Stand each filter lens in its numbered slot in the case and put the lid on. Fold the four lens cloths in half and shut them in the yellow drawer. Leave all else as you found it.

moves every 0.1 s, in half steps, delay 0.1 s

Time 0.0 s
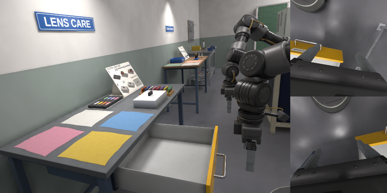C516 R612602507500600500460500408110e648492542 L575596384500600500460500408110e615502345

hold
R500498500 L500496500
R500490500e500490500 L500490500e500490500
R500478500e500480500 L500480500e500480500
R502468501e500468500 L502468501e498468499
R502460501e500460500 L502460501e500460500
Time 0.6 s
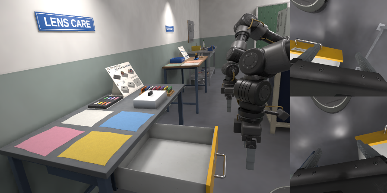C516 R612600507500600500460500408110e648490542 L574594384500600500460500408110e616500345

R500450500e502452501 L502450501e502452501
R500444500e504448500 L500444500e502450501
R500446500e504448501 L500444500e502450501
R500452500e502452501 L500450500e500452500
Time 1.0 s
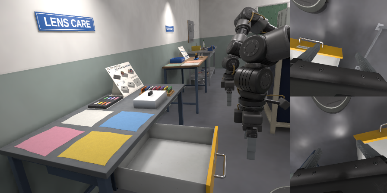C516 R612591507500600500460500408110e648481542 L575585384500600500460500408110e616491345

R500456500e500456500 L500456500e500456500
R500454500e500454500 L500456500e500456500
R500452500e502452501 L500454500e500454500
R502454501e500454500 L502454501e500454500
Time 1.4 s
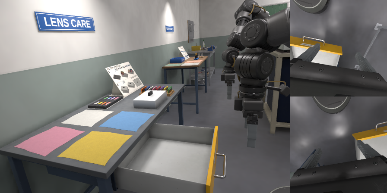C516 R612582507500600500460500408110e648472542 L574575384500600500460500408110e616482345

R502454501e500456500 L502454501e500454500
R500456500e500456500 L500456500e500456500
R500458500e500458500 L500458500e500456500
R500460500e498458499 L500458500e500458500
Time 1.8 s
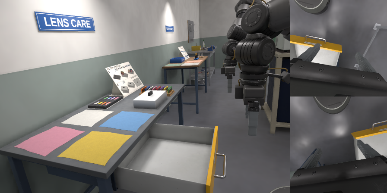C516 R612572507500600500460500408110e648463542 L575566384500600500460500408110e616473345

R500456500e500456500 L500456500e500456500
R500456500e500456500 L500456500e500456500
R500456500e500456500 L502456501e500456500
R501456503e500456500 L502456501e500456500
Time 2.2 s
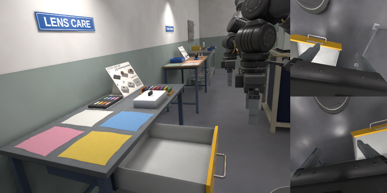C516 R612564507500600500460500408110e648454542 L575558384500600500460500408110e616464345

R499456502e500456500 L500454500e500456500
R500456500e500456500 L500456500e500456500
R500458500e498458499 L500456500e500458500
R502458501e500458500 L500458500e498458499
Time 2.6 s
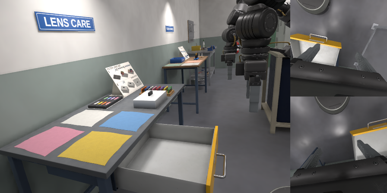C516 R612555507500600500460500408110e648446542 L575549384500600500460500408110e616455345

R502456501e500456500 L500456500e500456500
R500456500e500456500 L500456500e500456500
R500460500e497460501 L502460501e498458499
R500468500e494464500 L502468501e496462500
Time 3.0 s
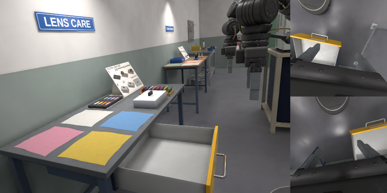C516 R612547507500600500460500408110e648437542 L575541384500600500460500408110e616447345

R500480500e496476500 L499480502e496474500
R500492500
L500498500
hold
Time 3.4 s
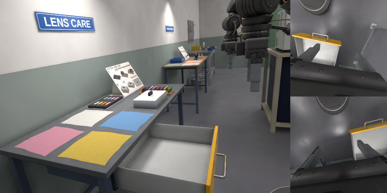C516 R612543507500600500460500408110e647432542 L575536384500600500460500408110e615442345

hold
hold
hold
hold
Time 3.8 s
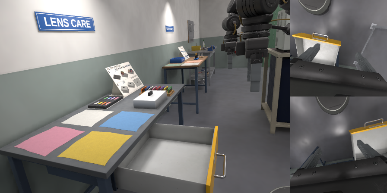C516 R612543507500600500460500408110e648432542 L575536384500600500460500408110e616442345

L499498497
L499498491
L500498485501498503500
L500498478e514500486
L499498471501496503500e517500483
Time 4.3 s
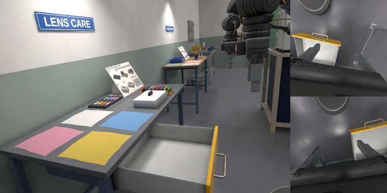C516 R612543507500600500460500408110e648432542 L574536382500600500460500408110e617442343

L500498463501496503500e521502480
L501500460501496503500e526510474
L503502456501496503500e531508471
L504504452503496503500e531514471
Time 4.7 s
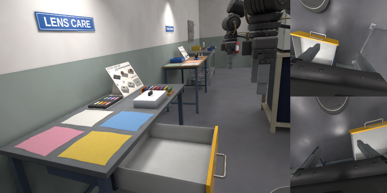C516 R612543507500600500460500408110e647432542 L574536376498600501462500407110e621443339

L505508450503496503500e535518467
L508512449503498503500e532522468
L511518451506498502500e533528466
L512524453506500500500e533532466
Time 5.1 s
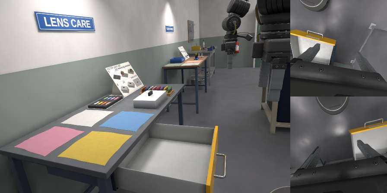C516 R612542507500600500460500408110e648432542 L575538366495600504465502407110e627447333

L515532457506500500500e533540466
L516536461506502500500e530542469
L516540470508504501500e527548470
L515546478509506499500e522554472
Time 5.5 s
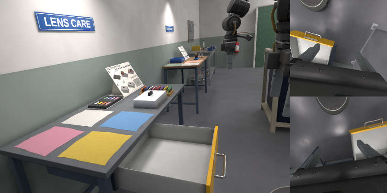C516 R612543507500600500460500408110e648432542 L578543357495599509464506407110e634454326

L514552486509508499500e516560476
L512556492510510497500e510560480
L510556502510514497500e501560487
L508558512510518497500e495562491
